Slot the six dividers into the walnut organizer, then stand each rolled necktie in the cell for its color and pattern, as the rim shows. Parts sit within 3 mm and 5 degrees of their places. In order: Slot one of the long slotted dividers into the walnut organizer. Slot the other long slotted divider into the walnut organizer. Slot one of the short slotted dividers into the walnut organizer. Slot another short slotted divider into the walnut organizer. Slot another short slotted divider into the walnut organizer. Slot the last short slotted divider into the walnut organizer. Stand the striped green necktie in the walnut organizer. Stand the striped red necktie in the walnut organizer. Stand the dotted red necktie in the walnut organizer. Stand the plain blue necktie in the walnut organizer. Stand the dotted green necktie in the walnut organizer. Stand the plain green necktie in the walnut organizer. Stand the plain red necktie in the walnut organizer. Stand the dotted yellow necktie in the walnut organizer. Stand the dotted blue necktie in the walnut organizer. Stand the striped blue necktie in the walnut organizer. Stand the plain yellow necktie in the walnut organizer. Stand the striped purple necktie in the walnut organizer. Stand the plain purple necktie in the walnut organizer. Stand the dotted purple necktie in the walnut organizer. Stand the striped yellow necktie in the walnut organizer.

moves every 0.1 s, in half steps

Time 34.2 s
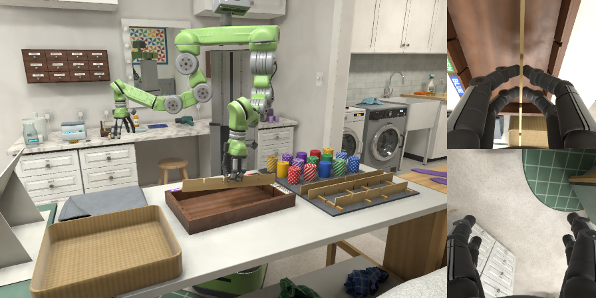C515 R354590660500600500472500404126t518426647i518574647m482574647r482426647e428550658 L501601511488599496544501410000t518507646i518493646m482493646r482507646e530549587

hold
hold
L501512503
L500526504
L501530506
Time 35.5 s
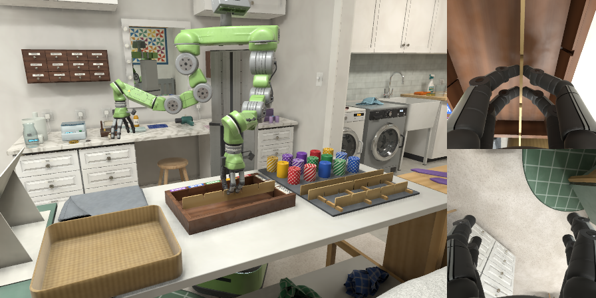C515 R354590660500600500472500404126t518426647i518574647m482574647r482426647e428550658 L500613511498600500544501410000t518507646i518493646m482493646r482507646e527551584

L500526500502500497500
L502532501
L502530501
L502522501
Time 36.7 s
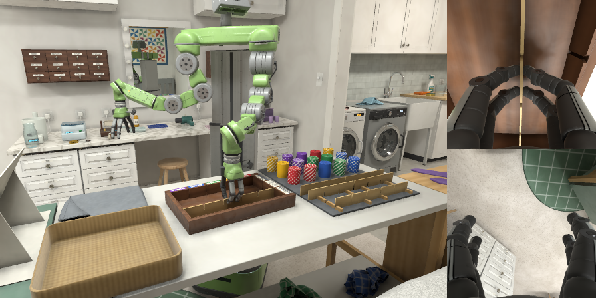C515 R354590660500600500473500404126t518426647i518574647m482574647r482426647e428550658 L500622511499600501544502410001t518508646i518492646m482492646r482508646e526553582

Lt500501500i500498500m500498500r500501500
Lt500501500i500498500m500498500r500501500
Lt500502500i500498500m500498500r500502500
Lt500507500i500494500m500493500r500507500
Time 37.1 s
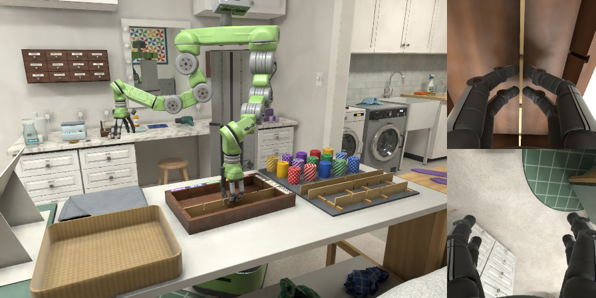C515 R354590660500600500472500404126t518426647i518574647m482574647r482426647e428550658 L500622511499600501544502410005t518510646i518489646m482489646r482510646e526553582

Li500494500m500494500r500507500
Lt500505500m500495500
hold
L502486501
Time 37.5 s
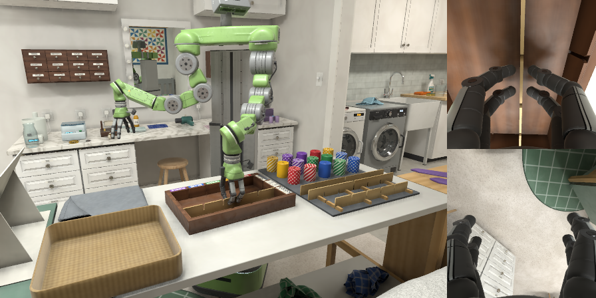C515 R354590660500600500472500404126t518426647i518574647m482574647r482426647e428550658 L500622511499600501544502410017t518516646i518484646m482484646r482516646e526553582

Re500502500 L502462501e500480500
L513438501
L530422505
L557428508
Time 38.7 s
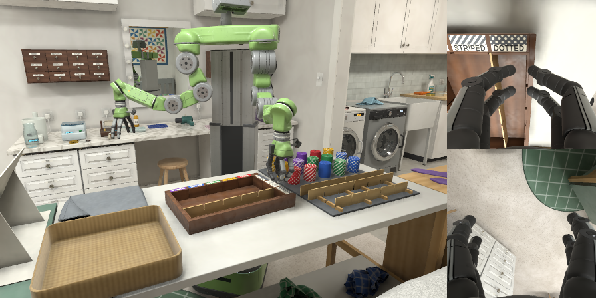C515 R354590660500600500472500404126t518426647i518574647m482574647r482426647e428550658 L547603515498600501542501409017t518516646i518483646m482483646r482517646e544548591

L610500510
L610500510499502497500
L607498511
L608498512
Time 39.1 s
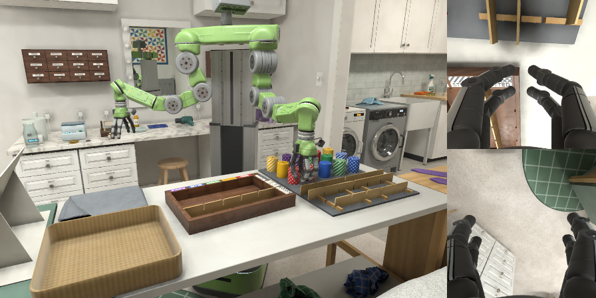C515 R354590660500600500472500404126t518426647i518574647m482574647r482426647e428550658 L568603517499600500541501409017t518516646i518483646m482483646r482517646e551547592

L608500512
L608500512
L608500512499502497500
L607498511
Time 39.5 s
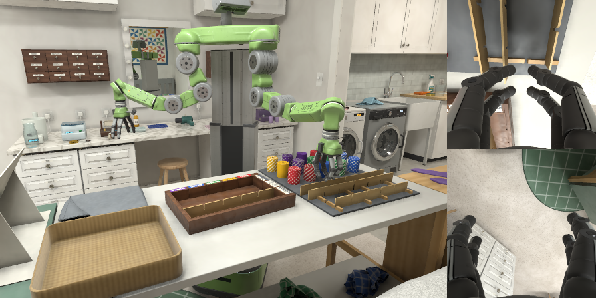C515 R354590660500600500472500404126t518426647i518574647m482574647r482426647e428550658 L594603520499600501541501409017t518516646i518483646m482483646r482517646e560545589

L607498511
L608498512
L607498511500502500500
L607500511
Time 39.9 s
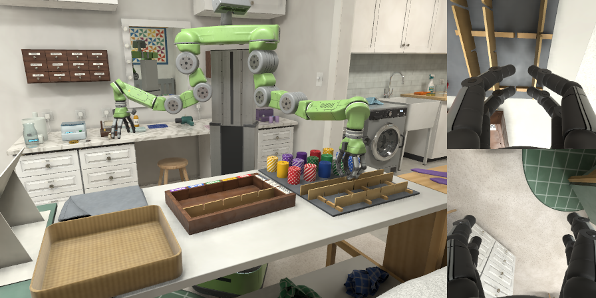C515 R354590660500600500472500404126t518426647i518574647m482574647r482426647e428550658 L614603521499600501540501408017t518516646i518483646m482483646r482517646e572541585

Re500502500 L608502512e561466482
L604510511e561474482
L593520510497502498500
L570528509
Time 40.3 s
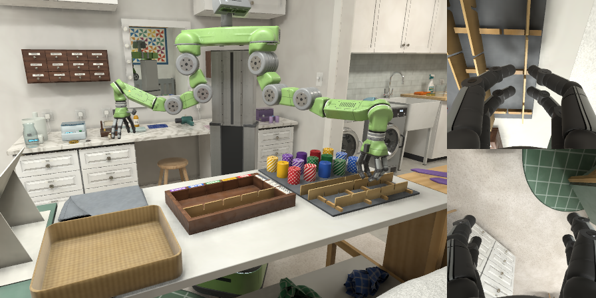C515 R355590660500600500472500404126t518426647i518574647m482574647r482426647e428551658 L638607524499600500539501408017t518516646i518483646m482483646r482517646e585536581

L540526504
L515522502
hold
hold
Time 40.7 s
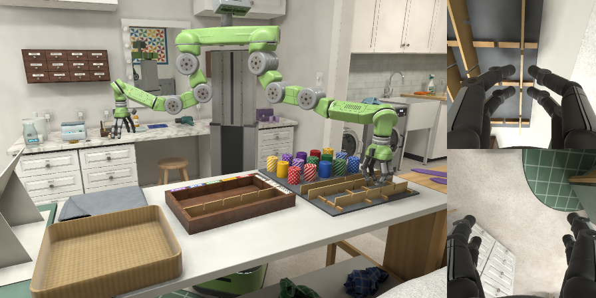C515 R355590660500600500472500404126t518426647i518574647m482574647r482426647e427551658 L641610524499600500539500408017t518516646i518483646m482483646r482517646e589536579

hold
hold
hold
hold
L496498502
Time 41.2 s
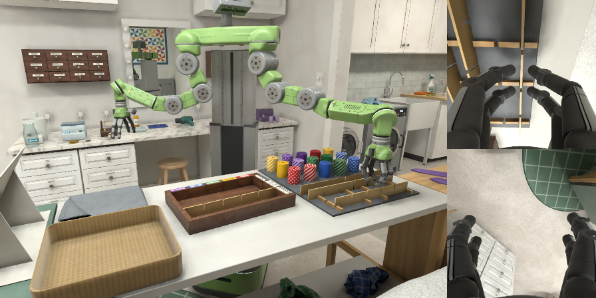C515 R355590660500600500472500404126t518426647i518574647m482574647r482426647e428551658 L641610524500600500539500408017t518516646i518483646m482483646r482517646e589536580

L496498502
hold
hold
L499514502
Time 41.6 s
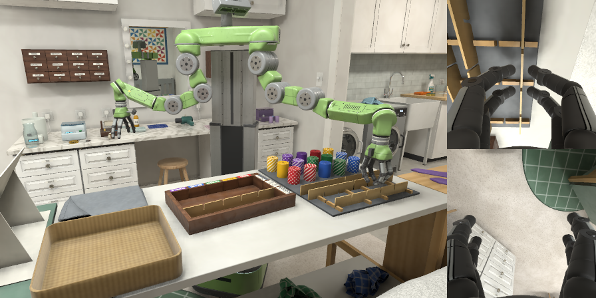C515 R354590660500600500473500404126t518426647i518574647m482574647r482426647e428551658 L641611524500600500539500408017t518516646i518483646m482483646r482517646e589536580

L499530502
L499540502
L499538502501500498500
L499530502
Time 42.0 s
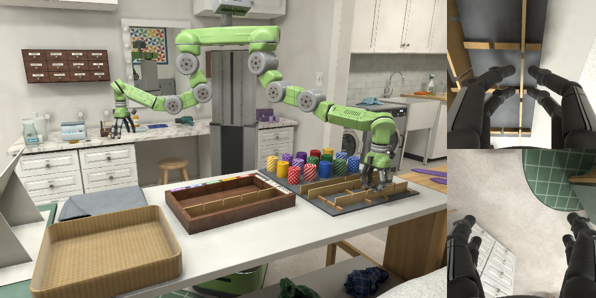C515 R355590660500600500472500404126t518426647i518574647m482574647r482426647e427551658 L641619524500600501539501408017t518516646i518483646m482483646r482517646e589538579

L499520502
L499508502
hold
hold
Lt500498500i500502500m500502500r500498500
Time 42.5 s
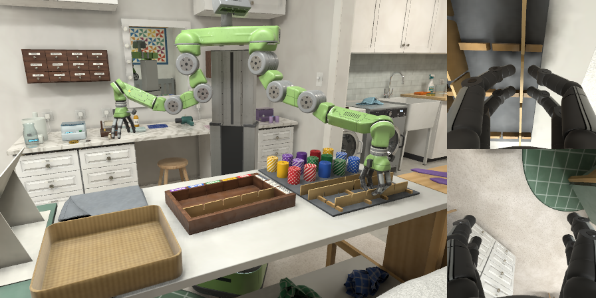C515 R355590660500600500472500404126t518426647i518574647m482574647r482426647e428551658 L641621524500600500539500408017t518516646i518484646m482483646r482517646e590539578

Lt500496500i500504500m500504500r500496500
Li500504500m500504500r500496500
Lt500496500i500504500m500504500r500496500
Lt500496500i500504500m500505500r500495500
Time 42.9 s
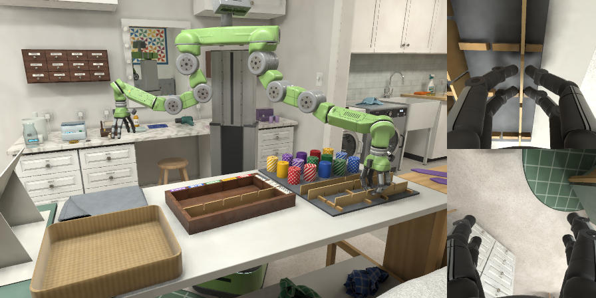C515 R355590660500600500472500404126t518426647i518574647m482574647r482426647e428551658 L641621524500600500539500408009t518512646i518487646m482487646r482513646e590539578

Li500504500
Lt500496500i500505500m500505500r500495500
Lt500496500i500505500m500505500r500495500
Lt500501500i500501500m500501500r500499500
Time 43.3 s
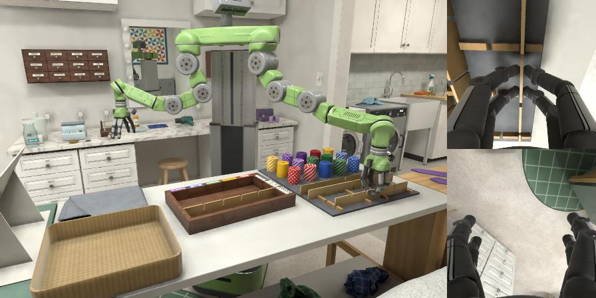C515 R354590660500600500472500404126t518426647i518574647m482574647r482426647e428551658 L641621524500600500539500408002t518508647i518491647m482491647r482509647e590539578

Lt500495497i500510495m500510495r500490495
Lt500488493i500519489m500519489r500481489
Lt500483491i500525486m500525486r500475485
L499492502i500523487
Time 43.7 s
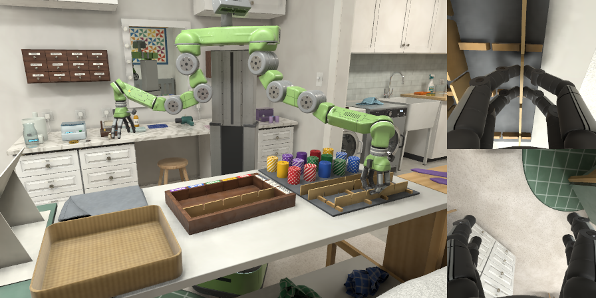C515 R355590660500600500473500404126t518426647i518574647m482574647r482426647e428551658 L641621524500600500539500408000t518507645i518493646m482493646r482507646e590539578

L499470502m500523487
L498444503r500476487
L493414503
L478402505
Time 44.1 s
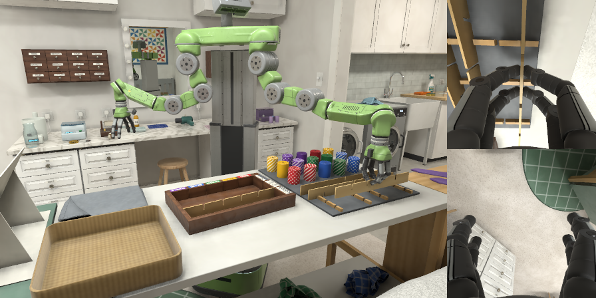C515 R355590660500600500472500404126t518426647i518574647m482574647r482426647e428551658 L640608524501600500539500408000t518507645i518493646m482493646r482507646e588537580

L444416502
L410444504
L391472507502498501500
L384490507
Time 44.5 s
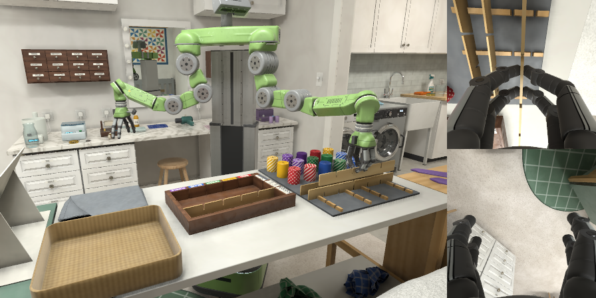C515 R354590660500600500472500404126t518426647i518574647m482574647r482426647e428551658 L621598525501600500540499408000t518507645i518493646m482493646r482507646e576539585

L383498506501498503500
L383500506
L384500507
L384500507
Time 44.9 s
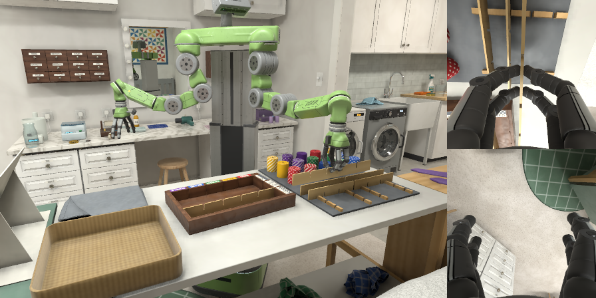C515 R354590660500600500472500404126t518426647i518574647m482574647r482426647e428551658 L597598525501600499540499409000t518507645i518493646m482493646r482507646e562544593

L384500504501498503500
L384502504
L385500505501498503500
L384500507
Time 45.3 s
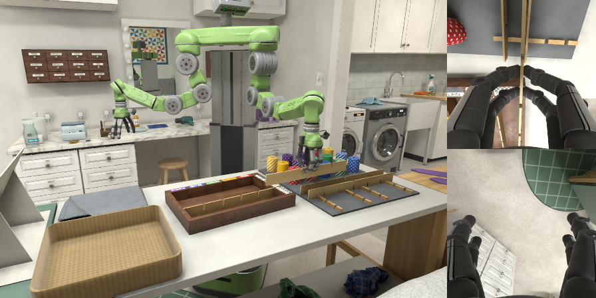C515 R354590660500600500472500404126t518426647i518574647m482574647r482426647e428551658 L572598526500600499542499409000t518507645i518493646m482493646r482507646e552547599

L385500505500498504500
L385500505
L387500506500500504500
L387500506500500504500
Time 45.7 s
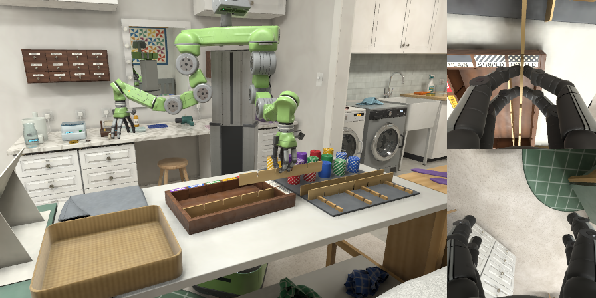C515 R354590660500600500472500404126t518426647i518574647m482574647r482426647e428551658 L548598527499600499542500409000t518507645i518493646m482493646r482507646e545550603

L387500506498498506500e474502507
L387500506498498506500
L387498506498498506500
L388498505498500506500
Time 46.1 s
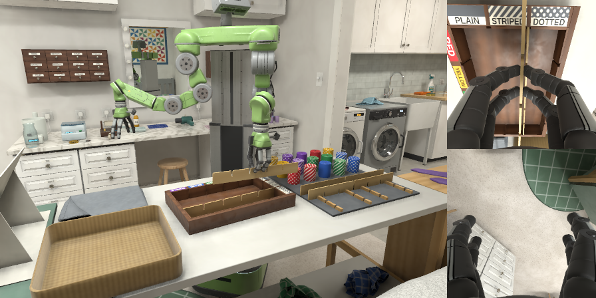C515 R354590660500600500473500404126t518426647i518574647m482574647r482426647e428551658 L523598528496600498544500410000t518507645i518493646m482493646r482507646e539551604

L388498505498500506500
L388500505497498508500
L392502505497498508500
L401506506497500508500
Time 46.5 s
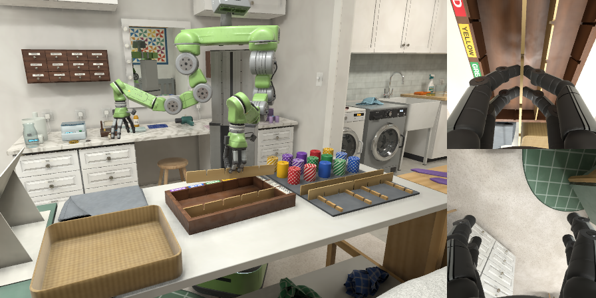C515 R354590660500600500473500404126t518426647i518574647m482574647r482426647e428551658 L502598528492600497544501410000t518507645i518493646m482493646r482507646e533553601

L429512504498500506500
L461516501
L486510500500500504500
hold
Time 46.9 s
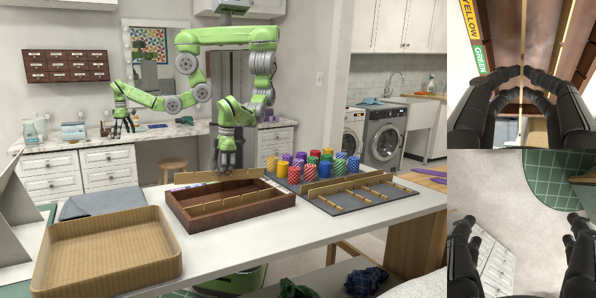C515 R354590660500600500473500404126t518426647i518574647m482574647r482426647e428551658 L491601529490599496544501410000t518507645i518493646m482493646r482507646e529554600

L503500502
hold
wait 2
L504498500
L506498499
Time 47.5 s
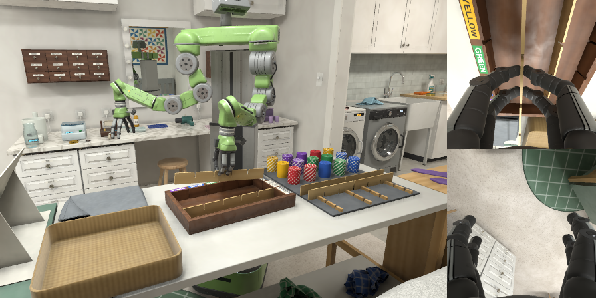C515 R354590660500600500472500404126t518426647i518574647m482574647r482426647e428551658 L491601529489599496544502410000t518507645i518493646m482493646r482507646e530555600

hold
hold
hold
L502512504
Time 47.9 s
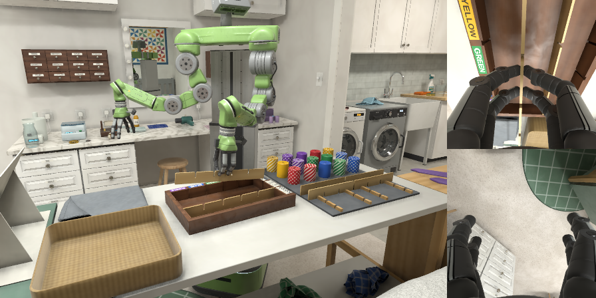C515 R354590660500600500472500404126t518426647i518574647m482574647r482426647e428551658 L492601528489599496544501410000t518507645i518493646m482493646r482507646e530555600

L502524504500498500500
L503528502
L503524502
L503524502500500496500
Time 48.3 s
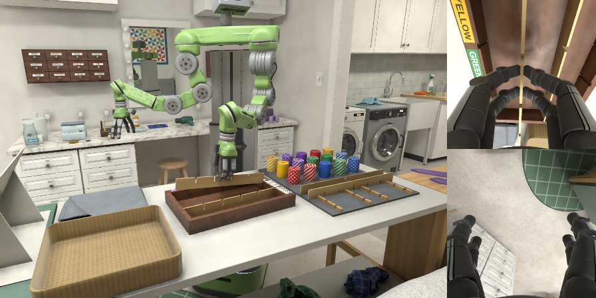C515 R354590660500600500473500404126t518426647i518574647m482574647r482426647e428551658 L492607529489599496545502411000t518507645i518493646m482493646r482507646e530557601

L503524502503500492500
L500520500503500492500
L500520500505500492500
L500518500505500492500
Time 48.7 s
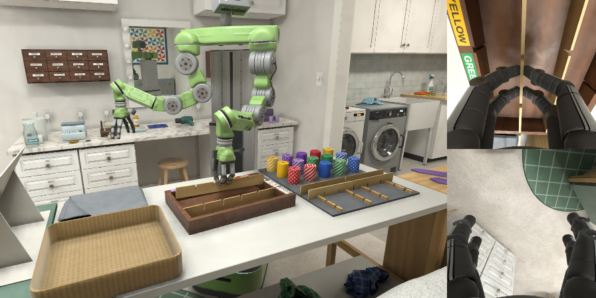C515 R354590660500600500472500404126t518426647i518574647m482574647r482426647e428551658 L491612529496600500545501411000t518507645i518493646m482493646r482507646e528557599

L500518500503500492500
L502524501502500494500
L502528501502500497500
L502532501
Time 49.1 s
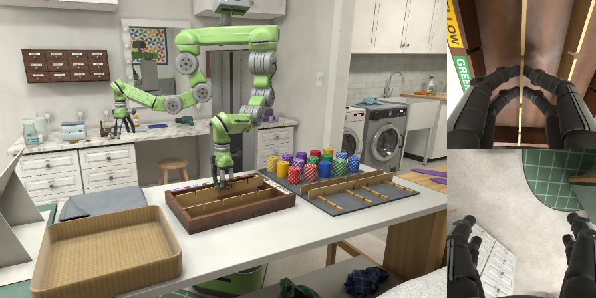C515 R354590660500600500472500404126t518426647i518574647m482574647r482426647e428551658 L491616528500600501545501411000t518507645i518493645m482493646r482507646e526557596

L503532502
L502522501
L502514501
hold
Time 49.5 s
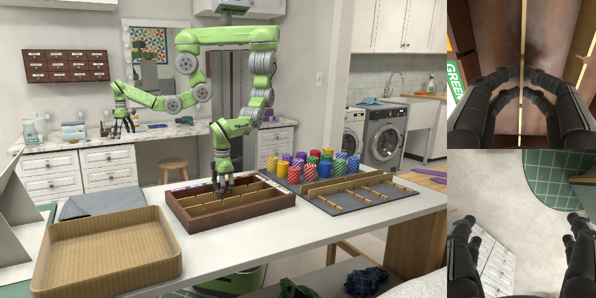C515 R354590660500600500473500404126t518426647i518574647m482574647r482426647e428551658 L491622528500600502545501411000t518507645i518493645m482493646r482507646e526559596

hold
Lt500488494i500517491m500518490r500481490
Lt500496498i500506497m500506497r500493497
Lt500501500i500499500m500499500r500501500
Li500499500m500499500
Lt500502500i500499500m500499500r500502500
Lt500502500i500498500m500498500r500502500
